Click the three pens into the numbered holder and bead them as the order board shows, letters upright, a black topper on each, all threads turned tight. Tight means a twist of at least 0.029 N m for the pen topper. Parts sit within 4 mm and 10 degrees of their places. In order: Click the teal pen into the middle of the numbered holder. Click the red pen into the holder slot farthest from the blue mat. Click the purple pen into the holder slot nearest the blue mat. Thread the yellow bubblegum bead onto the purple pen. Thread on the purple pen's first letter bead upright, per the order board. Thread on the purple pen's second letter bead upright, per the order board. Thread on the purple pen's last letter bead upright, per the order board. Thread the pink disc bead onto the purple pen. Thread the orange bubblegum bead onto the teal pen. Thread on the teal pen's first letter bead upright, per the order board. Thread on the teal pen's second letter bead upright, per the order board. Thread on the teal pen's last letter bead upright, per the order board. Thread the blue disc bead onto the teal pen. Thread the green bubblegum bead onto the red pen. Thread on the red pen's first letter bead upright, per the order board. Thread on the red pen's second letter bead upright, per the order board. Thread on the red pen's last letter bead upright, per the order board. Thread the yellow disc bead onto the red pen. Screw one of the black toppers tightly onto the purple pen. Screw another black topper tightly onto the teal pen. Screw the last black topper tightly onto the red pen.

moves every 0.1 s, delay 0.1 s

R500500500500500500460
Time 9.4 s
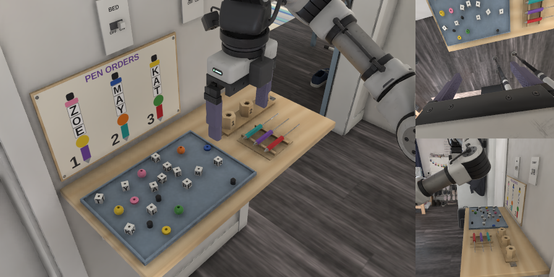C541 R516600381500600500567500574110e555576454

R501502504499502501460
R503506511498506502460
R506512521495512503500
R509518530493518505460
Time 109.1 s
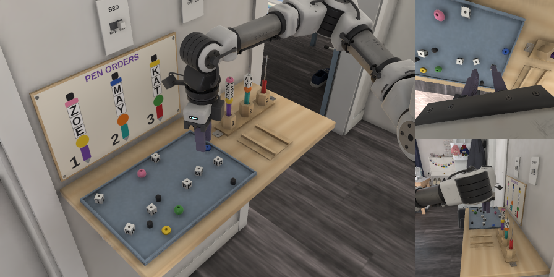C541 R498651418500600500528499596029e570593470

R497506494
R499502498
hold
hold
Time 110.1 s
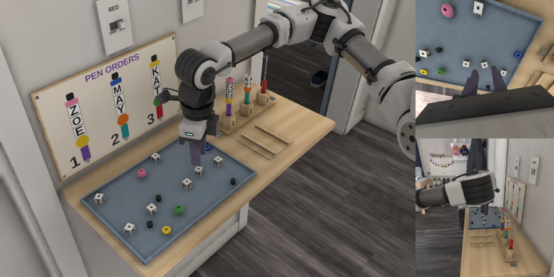C541 R497655416500600500527500596029e569594469

R500521500500499500500
R500518500
R500513500
R500507500
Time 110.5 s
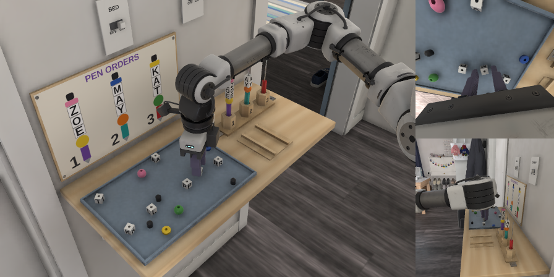C541 R496663416500600500526500597029e568598470

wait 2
R500499500500500500471
hold
R500500500
hold
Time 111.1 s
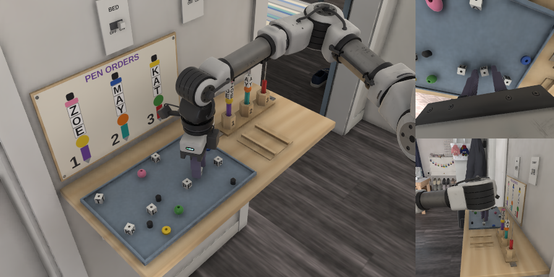C541 R496664416500600500526500597027e568599470

hold
hold
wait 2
R501491501
R502481503500501500500
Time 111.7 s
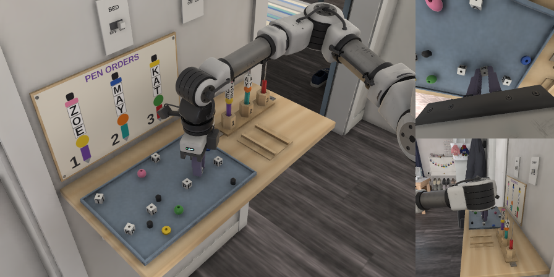C541 R497664416500600500526500597015e568599470

R509471510500503500500
R518465519500505500500
R527462527500507500500
R532463534500509499500
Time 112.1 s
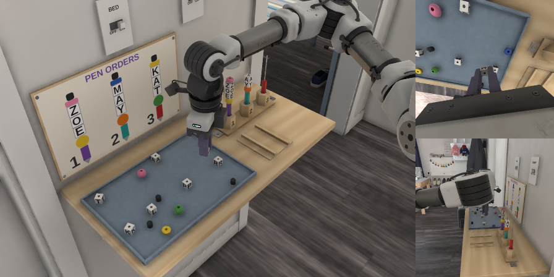C541 R502651422499600500531500595015e575593472

R532465539500510499500
R530467542500510499500
R528470546500510499500
R525473549500510499500
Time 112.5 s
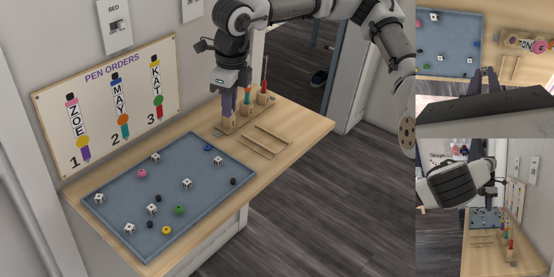C541 R516635439500600500545500589015e595587475

R522476552500510500500
R519478553500510500500
R516482550500509500500e522494497
R513486544501507499500
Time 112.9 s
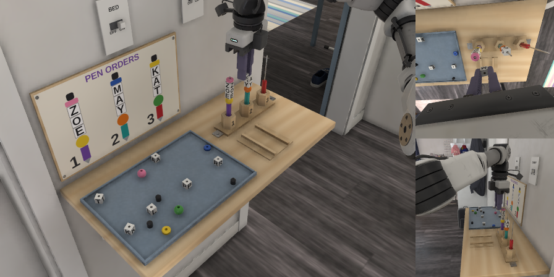C541 R525625462500600499558501582015e611585475

R509490533501505499500
R505494521501504500500
R502497510
hold
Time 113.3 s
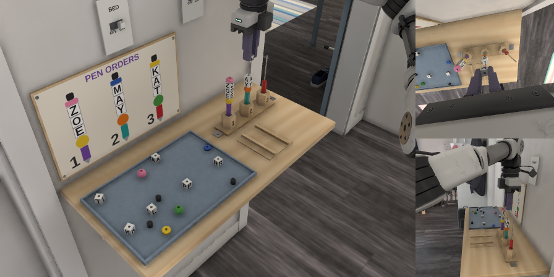C541 R529621474500600500564500577015e616584475

hold
hold
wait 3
R500507499
R500513499
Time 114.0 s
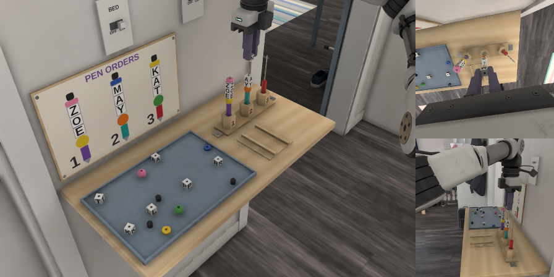C541 R529621475500600501564499577015e616583474

R500516500
R500517501
R500518500
R500517500
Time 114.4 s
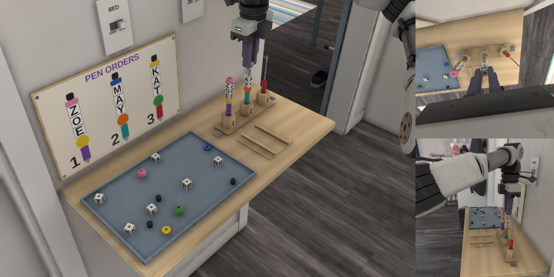C541 R529628474500600501564499577015e617587475

R500511500
hold
hold
R500500500
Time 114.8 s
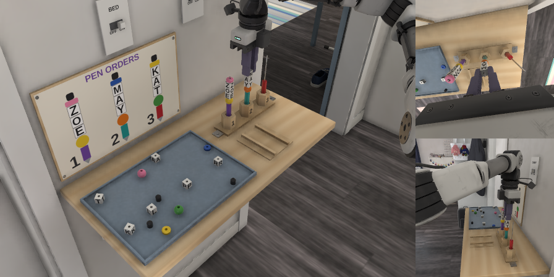C541 R529632474500600501564499577015e617589476

R500500500500500500514
hold
hold
hold
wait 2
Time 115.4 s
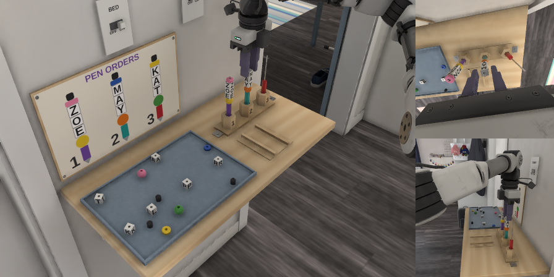C541 R529632474500600501564499577029e617589476

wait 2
R500491500
R500481499500501500500
R498471493500505500500
R496468486500511500500
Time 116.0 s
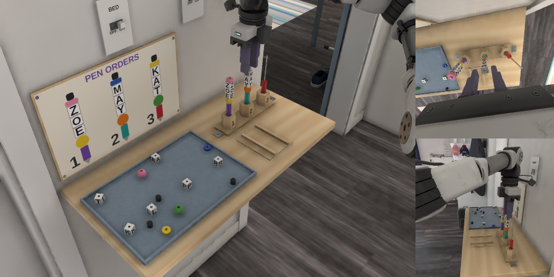C541 R529628474500600501564500577029e617587476

R492481475500521500500
R489499465500530500500
R484516459500537500500e486483494
R480527458500542500500e478491497
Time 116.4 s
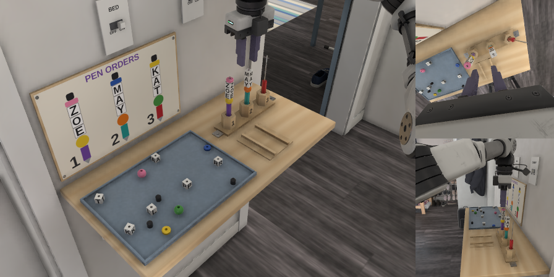C541 R525621464500600501584500554029e613579473

R476535460499545500500e468517507
R472540465499547501500e463525509
R470543472500545500500
R470542477500542500500
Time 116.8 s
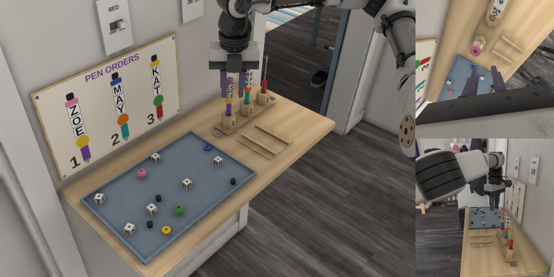C541 R515635447500600500600500491029e600582474

R474537483500536501500
R478530488500529501500
R484521492500521501500
R490513494500513501500
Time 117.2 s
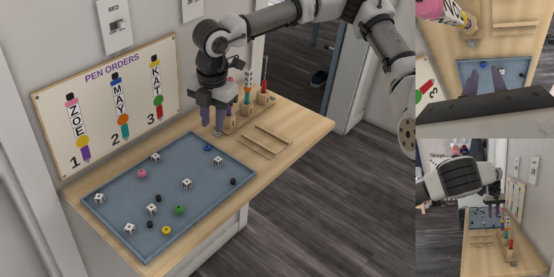C541 R503651438501600500580500441029e586584472

R496506497500506501500
R499502499500502500500
R500500501
hold
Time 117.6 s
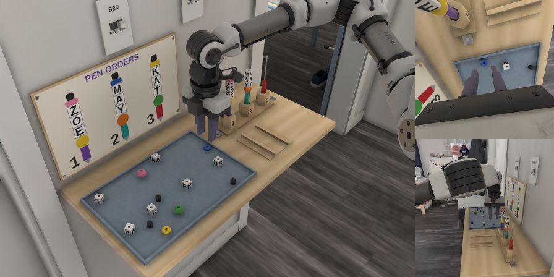C541 R501655437500600500572500431029e583585472

hold
hold
hold
R500506500
R500513500
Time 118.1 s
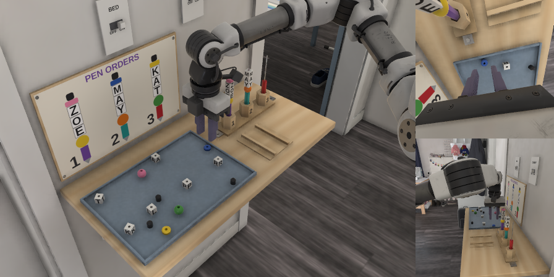C541 R501655437500600500572500431029e583585472

R500519500
R500522500
R500519500
R500513500
